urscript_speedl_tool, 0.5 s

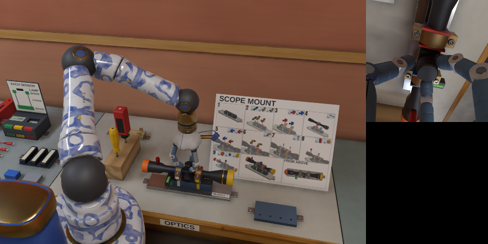R -5 802 898, -1 100 0, -49 0 -87, 31, tips 0 -26 146, 20 11 146, -20 11 146. Base. Camera 915, -2 57 82, 100 3 0

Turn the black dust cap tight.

speedl(in_tool([0.001, -0.002, -0.003, 0.00, 0.01, -2.21]), a=5)
rq_move(192)
set_thumb([0.000, 0.000, 0.000])
set_index([0.002, 0.001, 0.000])
set_middle([-0.004, 0.003, 0.000])
set_base([0.000, 0.000, 0.000])
